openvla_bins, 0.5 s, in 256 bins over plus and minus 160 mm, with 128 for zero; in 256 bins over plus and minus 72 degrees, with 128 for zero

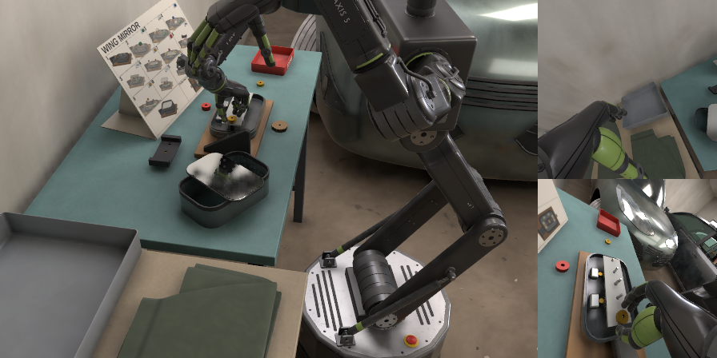R -107 -182 1620, 0 77 63, 70 -45 55, 30, tips 15 24 125, 23 69 126, 6 70 125, -10 40 66, -22 39 59. L -57 -189 922, -1 77 64, 100 -5 7, 96, tips 15 12 123, 21 -106 124, 4 -106 125, -13 -107 122, -28 -104 102. Base. Camera 1791, 1 -77 -63

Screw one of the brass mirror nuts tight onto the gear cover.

129 128 128 128 46 60 79 128 128 128 128 128 128 128 128 128 128 128 128 128 128 128 128 128 128 128 128 128 255 128 128 128 128 128 128 128 128 128 128 128 128 128 128 128 128 128 128
